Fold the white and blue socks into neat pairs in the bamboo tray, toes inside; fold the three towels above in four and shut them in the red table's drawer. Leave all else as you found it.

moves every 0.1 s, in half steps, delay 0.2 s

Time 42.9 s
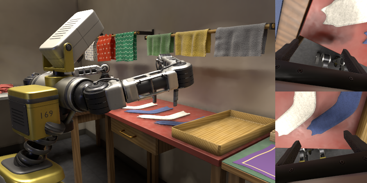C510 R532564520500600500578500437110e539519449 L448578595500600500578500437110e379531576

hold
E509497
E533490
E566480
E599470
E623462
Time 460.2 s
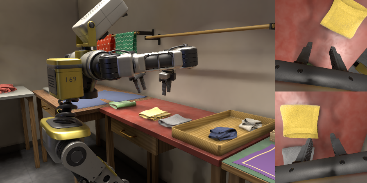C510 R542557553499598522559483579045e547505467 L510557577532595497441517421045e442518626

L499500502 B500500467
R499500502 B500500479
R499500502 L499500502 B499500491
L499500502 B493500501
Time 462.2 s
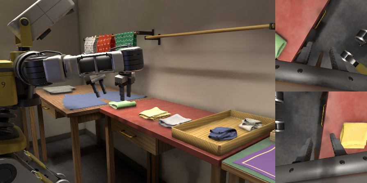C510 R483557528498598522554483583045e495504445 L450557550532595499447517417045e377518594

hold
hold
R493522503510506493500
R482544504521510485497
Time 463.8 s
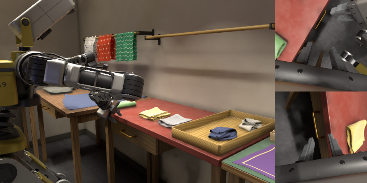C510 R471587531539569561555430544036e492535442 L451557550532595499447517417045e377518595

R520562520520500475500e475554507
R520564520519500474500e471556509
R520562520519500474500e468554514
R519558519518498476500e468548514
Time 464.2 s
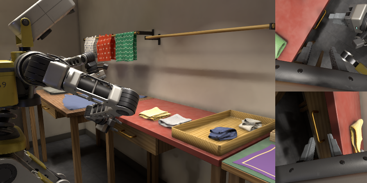C510 R473600535551551570543415531033e486547445 L451557550532595499447517417045e377518595

R512536511511498485500
hold
R502500501501500498500
hold
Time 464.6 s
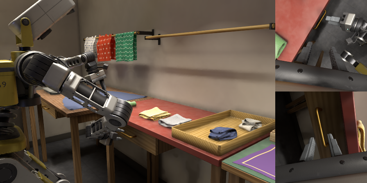C510 R476610538556536574530407522033e482553447 L451557550532595499447517417045e377518595

hold
hold
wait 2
R502498501
hold
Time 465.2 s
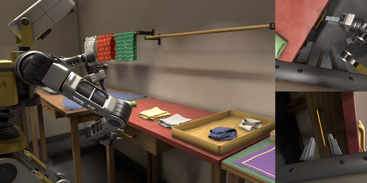C510 R476610538556536574530407522033e482553447 L451557550532595499447517417045e377518595

hold
hold
R510506510
R521512522500500500497
R524514528
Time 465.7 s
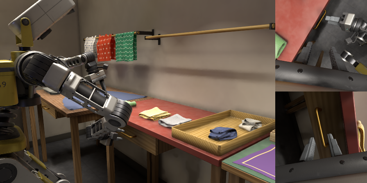C510 R477610538556536574530407522033e482553447 L451557550532595499447517417045e377518595

R523512526
R523512526
R522512524
R514508515
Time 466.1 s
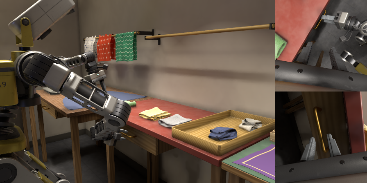C510 R482613544556536574530407522030e480554450 L451557550532595499447517417045e377518595

hold
hold
R500500500500500500490
hold
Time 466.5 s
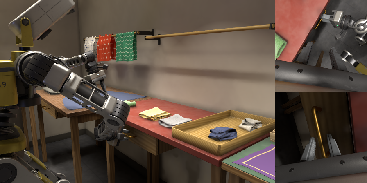C510 R484614546556536574530407522030e480554452 L451557550532595499447517417045e377518595

hold
hold
R500500500500500500490
hold
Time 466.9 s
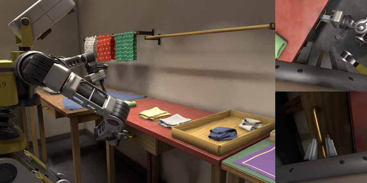C510 R484614546556536574530407522020e480554452 L451557550532595499447517417045e377518595

R500498500
R500498500500500500490
hold
hold
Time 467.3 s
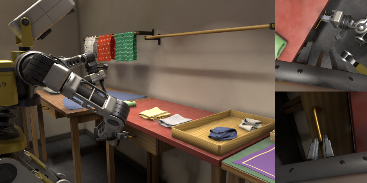C510 R484614546556536574530407522010e480554452 L451557550532595499447517417045e377518595

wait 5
R494498495e503496502
R487498491
R481498486
R476498482499500502500
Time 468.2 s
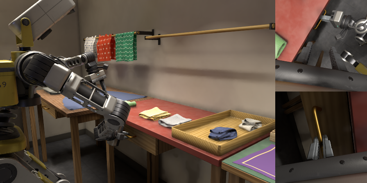C510 R484614546556536574530407522010e480554452 L451557550532595499447517417045e377518595

R468498476496500505500
R460500471493500510500
R455500467491500513500
R455500467491500513500e507494487
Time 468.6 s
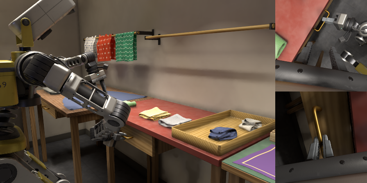C510 R478615542555540573533409525010e480555449 L451557550532595499447517417045e377518595

R455500467491500513500e507494490
R456500468491500513500
R455500467489500515500
R454502464488500516500
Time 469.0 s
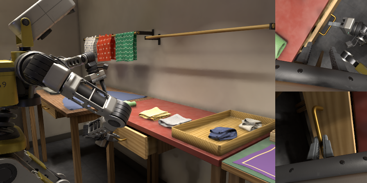C510 R469615535551550570541414531010e481554447 L451557550532595499447517417045e377518595

R453502463489500515500
R453502463489500515500e501500491
R453502463488500516500e502500494
R453502463488500516500e501502491
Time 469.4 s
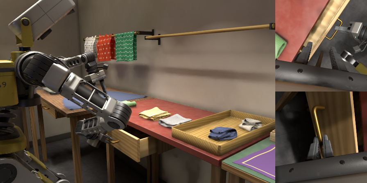C510 R459615528546560566549421537010e481555445 L451557550532595499447517417045e377518595

R453504463488500516500e497504490
R456502465489500515500e497504490
R472502477495500511500e497504493
hold
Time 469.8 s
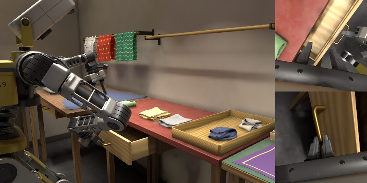C510 R449615521539569561557430543010e481555443 L451557550532595499447517417045e377517595

R498502496
hold
R496502495499500502505
R487502488495500506500
R475504480492500511500
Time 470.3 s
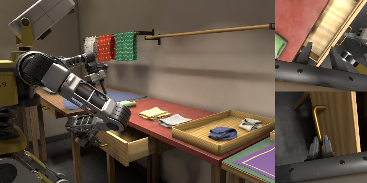C510 R448615520538570560558431543010e481556443 L451557550532595499447517417045e377518595

R470504476491500513500
R469504475489500515500
R469504475489500515500
R469504475489500515500
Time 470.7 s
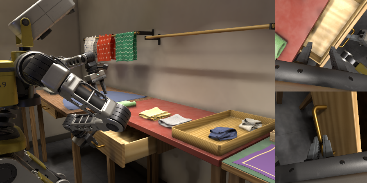C510 R442615516532577556563439547010e481556442 L451557550532595499447517417045e377518595

R470506476491500513500e500500500
R474506478492500511500
R477506481493500510500
R477506481493500510500
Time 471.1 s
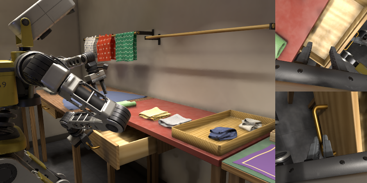C510 R437615511525582551568447551010e480556442 L451557550532595499447517417045e377518595

R475506480492502511500
R475506480492502511500
R475506480493500510500
R477506481493500510500
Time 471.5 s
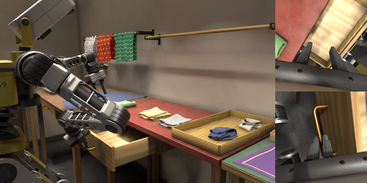C510 R432615508520586547571454553010e480557441 L451557550532595499447517417045e377518595

R477506481492500511500
R479506482493502510500
R485506487495502506500
hold
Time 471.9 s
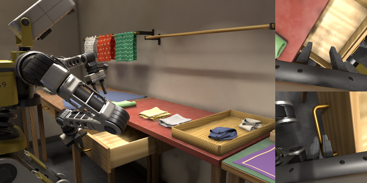C510 R428615505515588544573460555010e479558441 L451557550532595499447517417045e377518595

R498506496
hold
R498506496499500502509
hold
R500506497499500502510
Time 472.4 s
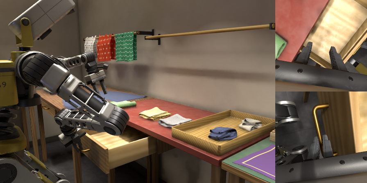C510 R427615504514589543574461555010e479559441 L451557550532595499447517417045e377518595

R500504497497500500507
R502500501500502500506
R502498501
R502498501500500500500
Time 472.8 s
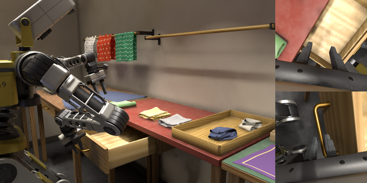C510 R427616504514589542574462555026e479559441 L451557550532595499447517417045e377518595

hold
R500496500
R496470485
R493440475500500500504e513484499
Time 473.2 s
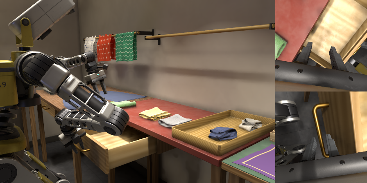C510 R427615504514590542574462555026e479559441 L451557550532595499447517417045e377518595

R503428490499500502500e520472510
R515430513496500505500
R521432525496500505503
R521430525496500505506
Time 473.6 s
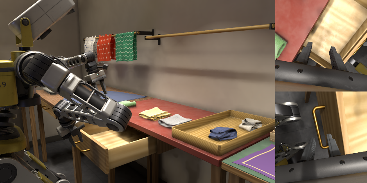C510 R428602502512590542575464556030e483553442 L451557550532595499447517417045e377518595

R521430525496500505500
R520434524496500505500
R511458515
hold
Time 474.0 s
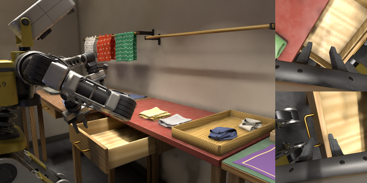C510 R432587507509592539576468557036e487545446 L451557550532595499447517417045e377518595

hold
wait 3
R502502501
hold
hold
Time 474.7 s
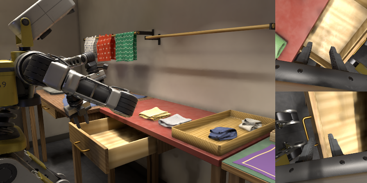C510 R432585508509592539576469557036e487545447 L451557550532595499447517417045e377518595

hold
R532490504500502497503 L509504501502506497500
R565478510499502494500 L516508502506512495500
R579472513499502494500 L520510502507514493500
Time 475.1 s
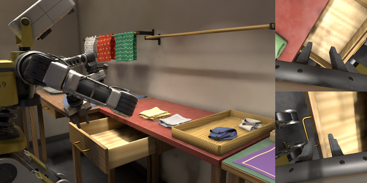C510 R435585508509592539576468556039e488543445 L451557550533595499446518418045e377518595

R577472514499502494500 L520510502507514493500
R577472514499504494500 L520510502507514493500
R578472512497504493504 L520510502507516493503
R578472512499502492500 L520510502507516493500
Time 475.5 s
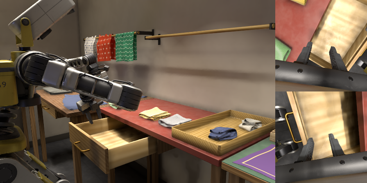C510 R452579511514591538576466555039e492535437 L455560551537593501438525426045e379519594

R578472512500502493500e510464473 L520510502506514492500
R578472512499502494500 L520510500506514492500
R578472512499502494503 L519510501507514493500
R575472512500502493500 L520510502507514493500
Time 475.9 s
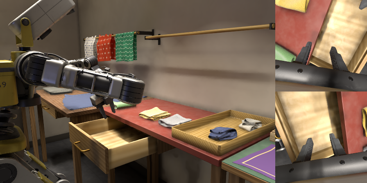C510 R468573514519591537575462554043e494528432 L460562551542591501432532434048e379521594

R576472511500504493500 L520508502509514491500
R578472512500504493500 L520508502509514491500
R577476514499502492504 L524510500506514492500
R565492520499504492500 L543516499503510492500
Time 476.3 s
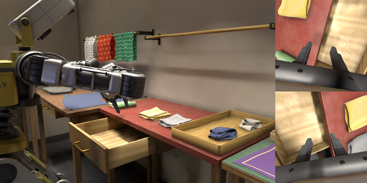C510 R485567516524590536574459553046e495524429 L464564552547588502428540444048e380522593

R552510528498504489500 L562518496501506491503
R549522531498504489500 L574520494501502491500
R549522531498504489503 L575520492501502491503
R548520530498506489500 L575520492503502490500
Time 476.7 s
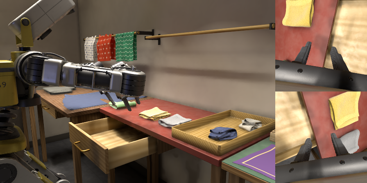C510 R497567522531589534573454552050e495523433 L476567551552585501427545449051e387525590

R546520531499506487500 L574520494503502490500
R546520531499504487500e498500533 L574520494501502491500
R544518527498504489500 L569518493501502491500
R527510517 L544510495500500493500
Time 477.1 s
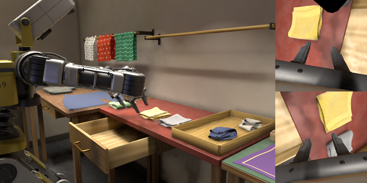C510 R508572528540586532570449550053e495525439 L492572550558582501429551451053e397528584

R508504506500500497500 L516502499
hold
hold
hold
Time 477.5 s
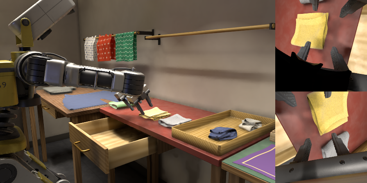C510 R511573531543585531569447549053e494525442 L498573549560580501431553451053e400529581

hold
hold
R501498498
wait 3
R507512510499500509500 L509512504494500508500
